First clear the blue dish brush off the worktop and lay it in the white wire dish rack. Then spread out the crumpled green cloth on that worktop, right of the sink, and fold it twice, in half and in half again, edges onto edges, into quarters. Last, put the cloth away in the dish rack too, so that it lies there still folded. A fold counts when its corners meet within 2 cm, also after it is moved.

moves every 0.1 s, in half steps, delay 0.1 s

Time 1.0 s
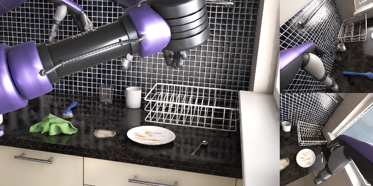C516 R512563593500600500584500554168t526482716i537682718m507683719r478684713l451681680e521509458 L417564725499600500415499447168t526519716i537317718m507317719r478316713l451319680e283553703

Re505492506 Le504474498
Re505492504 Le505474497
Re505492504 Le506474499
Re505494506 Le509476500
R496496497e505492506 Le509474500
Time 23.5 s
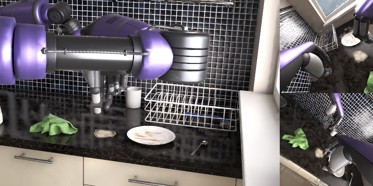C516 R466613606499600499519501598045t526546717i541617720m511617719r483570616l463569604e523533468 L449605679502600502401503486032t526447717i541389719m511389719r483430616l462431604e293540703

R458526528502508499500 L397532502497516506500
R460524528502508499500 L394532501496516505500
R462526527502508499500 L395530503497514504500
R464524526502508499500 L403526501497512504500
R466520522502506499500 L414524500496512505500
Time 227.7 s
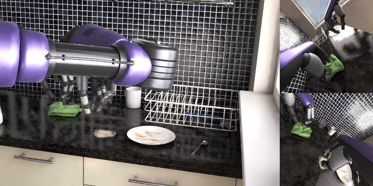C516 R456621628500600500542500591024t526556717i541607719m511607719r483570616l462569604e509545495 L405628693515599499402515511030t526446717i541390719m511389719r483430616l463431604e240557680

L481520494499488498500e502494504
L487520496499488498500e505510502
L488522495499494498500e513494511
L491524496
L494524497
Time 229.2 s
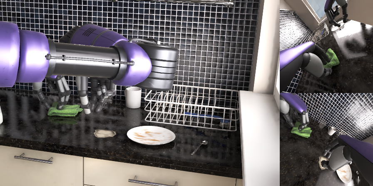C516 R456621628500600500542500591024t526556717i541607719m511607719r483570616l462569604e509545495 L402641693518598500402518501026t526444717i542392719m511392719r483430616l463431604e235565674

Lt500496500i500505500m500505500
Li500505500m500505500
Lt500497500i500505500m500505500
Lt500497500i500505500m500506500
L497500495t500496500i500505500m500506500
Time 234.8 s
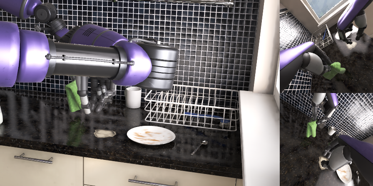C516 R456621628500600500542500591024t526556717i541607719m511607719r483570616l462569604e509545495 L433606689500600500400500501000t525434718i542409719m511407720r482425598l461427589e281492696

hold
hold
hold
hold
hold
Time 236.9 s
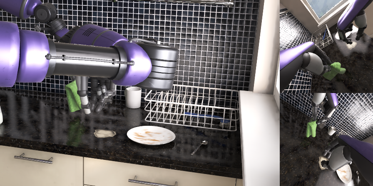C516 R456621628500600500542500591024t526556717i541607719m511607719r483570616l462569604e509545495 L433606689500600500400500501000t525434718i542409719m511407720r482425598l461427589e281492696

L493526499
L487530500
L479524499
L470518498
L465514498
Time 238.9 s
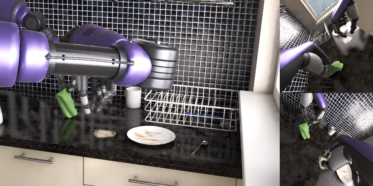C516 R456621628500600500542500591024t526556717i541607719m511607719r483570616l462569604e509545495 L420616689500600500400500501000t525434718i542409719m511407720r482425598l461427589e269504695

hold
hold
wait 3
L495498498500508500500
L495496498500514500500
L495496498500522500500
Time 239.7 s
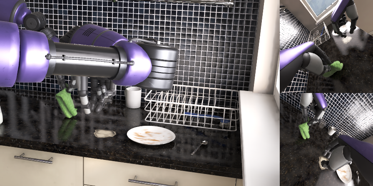C516 R456621628500600500542500591024t526556717i541607719m511607719r483570616l462569604e509545495 L420616689500600500400500505000t525434718i542409719m511407720r482425598l461427589e269504695

L495498498500528500500
L494500501500528500500
L493502499500526500500
L495502498497520499500
L495500498497512499500
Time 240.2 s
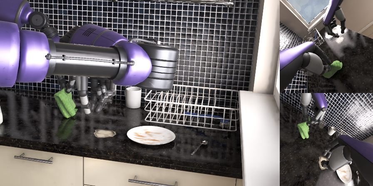C516 R456621628500600500542500591024t526556717i541607719m511607719r483570616l462569604e509545495 L420617689500600501405500530000t526434718i542409719m510408720r482425598l461427589e272507697

hold
L495496498500500500500
hold
hold
hold
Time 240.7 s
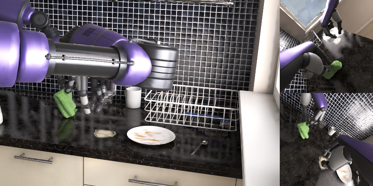C516 R456621628500600500542500591024t526556717i541607719m511607719r483570616l462569604e509545495 L420617689500600500406500533000t527434718i542409719m510408720r482425598l461427589e272507697

hold
hold
L496494500496498502500
L496490502490496503500
L497488504484494504500
L497490504480492506500
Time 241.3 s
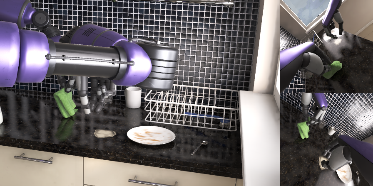C516 R456621628500600500542500591024t526556717i541607719m511607719r483570616l462569604e509545495 L420615689498600493405501531000t526434718i542409719m510408720r482425598l461427589e273507697

L498492505480492506500
L497496506483494507500
L498498505488494504500
L497498504492494502500
hold
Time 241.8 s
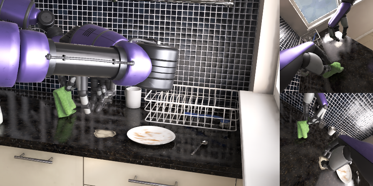C516 R456622628500600500542500591024t526556717i541607719m511607719r483570616l462569604e509545495 L420615690495598479403500525000t526434718i542409719m510408720r482425598l461427589e276508698

hold
hold
L496496497
hold
hold
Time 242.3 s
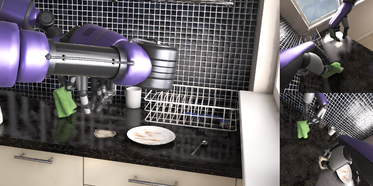C516 R456621628500600500542500591024t526556717i541607719m511607719r483570616l462569604e509545495 L420615689495598479403501525000t526434718i542409719m510408720r482425598l461427589e276508698

L496496497
hold
hold
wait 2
L490500489506500499500
L484502479512500498500
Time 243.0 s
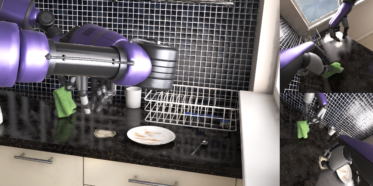C516 R456622628500600500542500591024t526556717i541607719m511607719r483570616l462569604e509545495 L420615689495598480403500525000t526434718i542409719m510408720r482425598l461427589e275508698

L479500473516500496500
L482498473516500496500
L484498474514502497500
L489500474511502499500
L492500472508502498500
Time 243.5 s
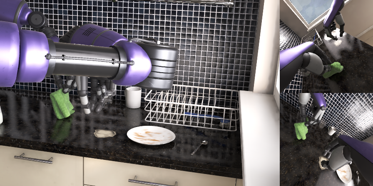C516 R456622628500600500542500591024t526556717i541607719m511607719r483570616l462569604e509545495 L417616683499600494403501524000t526434718i542409719m510408720r482425598l461427589e268508696

L497500472504502500500
L500498473
L501498472
L502500474
L501500477
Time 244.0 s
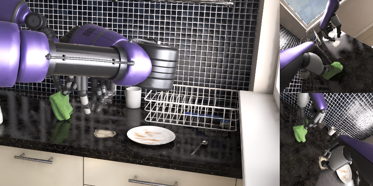C516 R456622628500600500542500591024t526556717i541607719m511607719r483570616l462569604e509545495 L418616677499600496403500525000t526434718i542409719m510408720r482425598l461427589e271505696

L499498485
hold
hold
hold
hold
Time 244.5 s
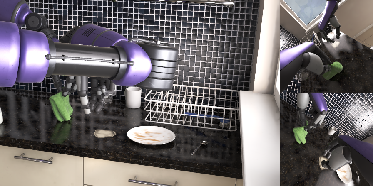C516 R456621628500600500542500591024t526556717i541607719m511607719r483570616l462569604e509545495 L419617675499600496403500525000t526434718i542409719m510408720r482425598l461427589e271504696

L497498499502500499500
hold
hold
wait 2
L493498499
L487508498502500499500
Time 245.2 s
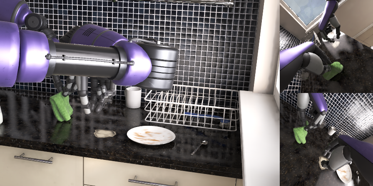C516 R456621628500600500542500591024t526556717i541607719m511607719r483570616l462569604e509545495 L419617675499600497403500525000t526434718i542409719m510408720r482425598l461427589e271504696

L482518496503500496500
L474520498503500494500
L466516500502500490500
L463514503500500491500
L462512504498500492500
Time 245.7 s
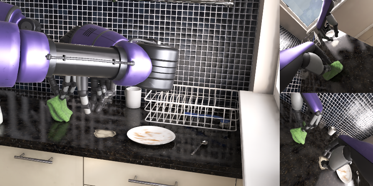C516 R456621628500600500542500591024t526556717i541607719m511607719r483570616l462569604e510545495 L414622675507600499403507525000t526434718i542409719m510407720r482425598l461427589e259517694

L463510503497500495500
L466508504498500496500
L476502501t502475491
hold
hold
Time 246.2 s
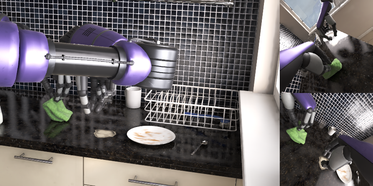C516 R456621628500600500542500591024t526556717i541607719m511607719r483570616l462569604e509545495 L409624676512599498404512525000t526434718i542409719m510407720r482425598l461427589e248535688

hold
hold
hold
hold
L484496499
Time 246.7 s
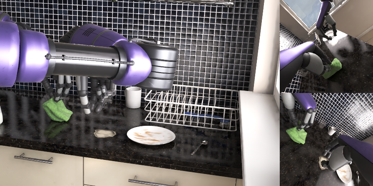C516 R456621628500600500542500591024t526556717i541607719m511607719r483570616l462569604e509545495 L409624676510599498404510525000t526434718i542409719m510407720r482425598l461427589e249533689

L474494502
L470494502
L470494502
L473494500
L477496499
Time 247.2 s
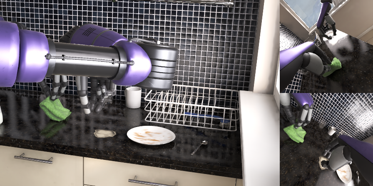C516 R456621628500600500542500591024t526556717i541607719m511607719r483570616l462569604e509545495 L403623678511599498404512524000t526434718i542409719m510407720r482425598l461427589e241549682

L485496497
hold
hold
hold
hold
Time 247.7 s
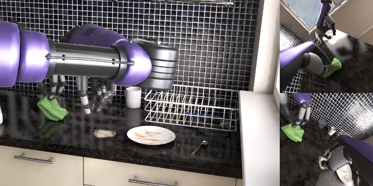C516 R456622628500600500542500591024t526556717i541607719m511607719r483570616l462569604e509545495 L402623679510599498404510525000t526434718i542409719m510407720r482425598l461427589e241549682

hold
hold
L497496495
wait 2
L506490490
L514484488500500504500
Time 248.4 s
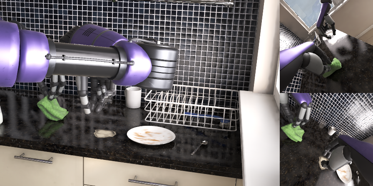C516 R456621628500600500542500591024t526556717i541607719m511607719r483570616l462569604e509545495 L402623678510599498404510525000t526434718i542409719m510407720r482425598l461427589e241548683

L517480489499500507500
L517482489499500507500
L515484485500500504500
L515486485501500502500
L516486483501500502500
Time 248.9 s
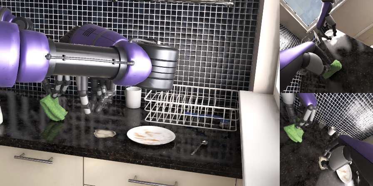C516 R456622628500600500542500591024t526556717i541607719m511607719r483570616l462569604e509545495 L407619676503600497403504525000t526434718i542409719m510407720r482425598l461427589e253525691

L515488481501500502500
L514490479501500502500
L510492481501500502500
hold
L497496495
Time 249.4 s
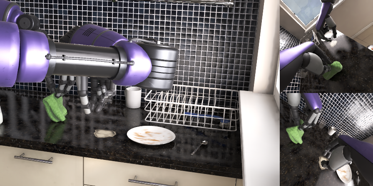C516 R456621628500600500542500591024t526556717i541607719m511607719r483570616l462569604e509545495 L412618672499600499403499525000t526434718i542409719m510408720r482425598l461427589e263511694

hold
hold
L496496497
hold
hold
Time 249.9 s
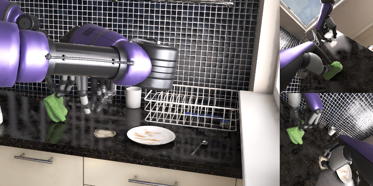C516 R456621628500600500542500591024t526556717i541607719m511607719r483570616l462569604e509545495 L412617671500600498403501525000t526434718i542409719m510408720r482425598l461427589e262512694

hold
hold
hold
hold
hold
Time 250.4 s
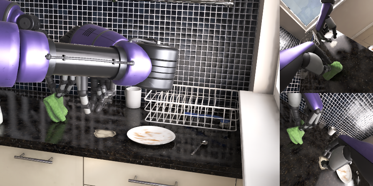C516 R456621628500600500542500591024t526556717i541607719m511607719r483570616l462569604e509545495 L412617671500600498403501525000t526434718i542409719m510408720r482425598l461427589e262512694

hold
L485508501
L475520504
L463522508499500498500
L460518510498500496500
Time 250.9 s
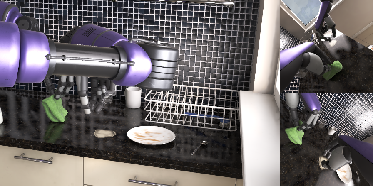C516 R456622628500600500542500591024t526556717i541607719m511607719r483570616l462569604e509545495 L409621673501600498403501525000t526434718i542409719m510408720r482425598l461427589e257519693

L456514512496500497500
L456512512496500497500
L458514511496502497500
L460518510495504498500
L463520508496506500500
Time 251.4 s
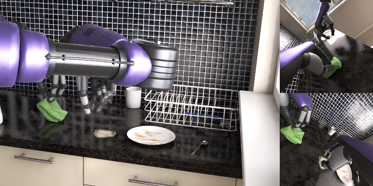C516 R456621628500600500542500591024t526556717i541607719m511607719r483570616l462569604e510545495 L400626676507600495404508525000t526434718i542409719m510407720r482425598l461427589e241550683

L468520508496506500500
L472524508496506500500
L475524509497506499500
L477524508499506498500e515466519
L480520506499506498500e517472520
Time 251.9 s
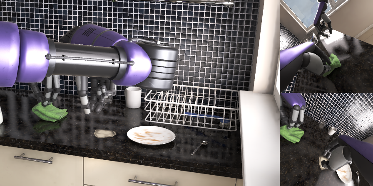C516 R456622628500600500542500591024t526556717i541607719m511607719r483570616l462569604e509545495 L394632680511599492405513529000t526434718i542409719m510407720r482425598l461427589e235560676

L488510499e524464528
L495502496
hold
hold
L504474495500498504500
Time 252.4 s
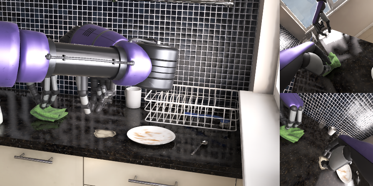C516 R456621628500600500542500591024t526556717i541607719m511607719r483570616l462569604e509545495 L392634680510599491406512531000t526434718i542409719m510407720r482425598l461427589e235560675

L513454495499496507500
L523438492500494509500
L524436490501496511500
L529434491500496509500
L534438491498496505500
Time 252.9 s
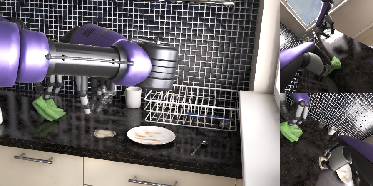C516 R456621628500600500542500591024t526556717i541607719m511607719r483570616l462569604e509545495 L398620680501600492403503526000t526434718i542409719m510408720r482425598l461427589e244543686

L537440492496496505500
L539444493496494502500e577350539
L540454495497494499500e576370528
L538470491496496500500
L537488494
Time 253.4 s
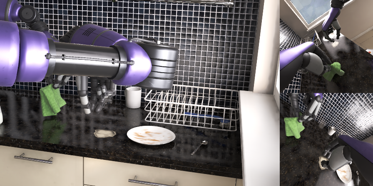C516 R456622628500600500542500591024t526556717i541607719m511607719r483570616l462569604e509545495 L409608678495599488402498522000t526434718i542409719m510408720r482425598l461427589e260512693

L537502494498500496500
L526518493497500495500
L515526494
L512528494
L517524493
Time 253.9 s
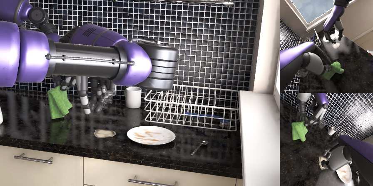C516 R456621628500600500542500591024t526556717i541607719m511607719r483570616l462569604e509545495 L417613677495599487403498522000t526434718i542409719m510408720r482425598l461427589e272503696

L522516491
L527510491
L529506491
L531504490
L530502489
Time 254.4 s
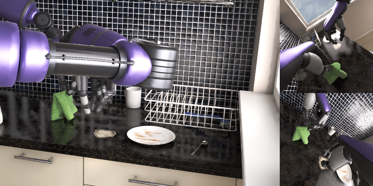C516 R456621628500600500542500591024t526556717i541607719m511607719r483570616l462569604e509545495 L426616676496599487403499522000t526434718i542409719m510408720r482425598l461427589e283497698

L528502490
L527502491
L525500491
L515500494
hold
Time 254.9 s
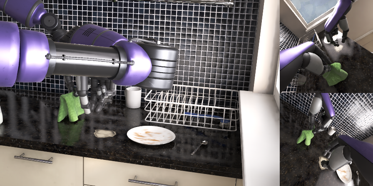C516 R456622628500600500542500591024t526556717i541607719m511607719r483570616l462569604e509545495 L433616674496599487403499522000t526434718i542409719m510408720r482425598l461427589e292493698

hold
hold
hold
hold
hold
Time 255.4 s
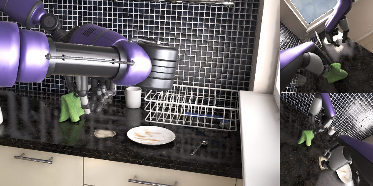C516 R456622628500600500542500591024t526556717i541607719m511607719r483570616l462569604e509545495 L433617674497599487402500522000t526434718i542409719m510408720r482425598l461427589e291494698

L496498500
hold
L497498499
L497498499
hold
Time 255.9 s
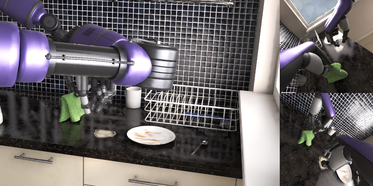C516 R456621628500600500542500591024t526556717i541607719m511607719r483570616l462569604e509545495 L433617674497599487402500522000t526434718i542409719m510408720r482425598l461427589e291494698

hold
hold
L484508499504500500500
L473518500508500498500
L467522501508498498500
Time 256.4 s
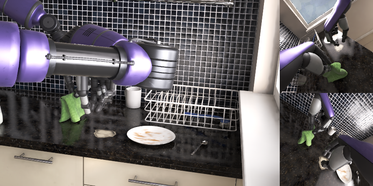C516 R456622628500600500542500591024t526556717i541607719m511607719r483570616l462569604e509545495 L431619674498599489402500522000t526434718i542409719m510408720r482425598l461427589e289494698

L468520503508500498500
L477524503509500500500
L487530498507500501500
L498532496507500501500
L504532495509502500500e582470502
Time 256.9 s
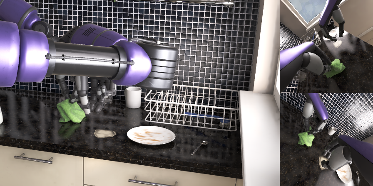C516 R456621628500600500542500591024t526556717i541607719m511607719r483570616l462569604e509545495 L427627675500600496402501521000t526434718i542409719m510408720r482425598l461427589e289491697

L506530495509502500500e586468500
L507526492506500499500
L503514492
hold
L496496497
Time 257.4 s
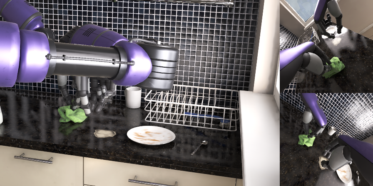C516 R456622628500600500542500591024t526556717i541607719m511607719r483570616l462569604e509545495 L429633675500600500402500522000t526434718i542409719m510408720r482425598l461427589e300484696

hold
hold
R497500504 L494500497500500496500
R492502511 L487500498499500489500
R489504517 L480502501496502484500
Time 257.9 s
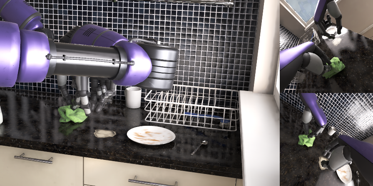C516 R456622629500600500542500591024t526556717i541607719m511607719r483570616l462569604e509545496 L428632675504600499403504522000t526434718i542409719m510408720r482425598l461427589e296486696

R487506523 L478502505494504480500e425608521
R488506524 L476504506493502479500e417616514
R490506523 L478502500493502479500e418626507
R492504520 L476500501494502480500
R489504522 L476498501493502479500
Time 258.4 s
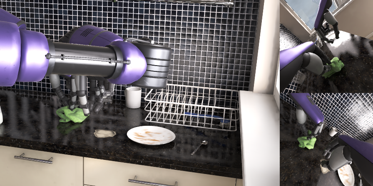C516 R453624636500600499542501591024t526556717i541607719m511607719r483570616l462569604e505546502 L425633676522597494406523525000t526434718i542409719m510407720r482425598l461427589e269514697

R491504521 L479498502493502481500
R492504515 L479500502493500483500
R493502513 L483498502494500485500
R493502513 L482498500495500487500
R492502515 L484496499495500487500
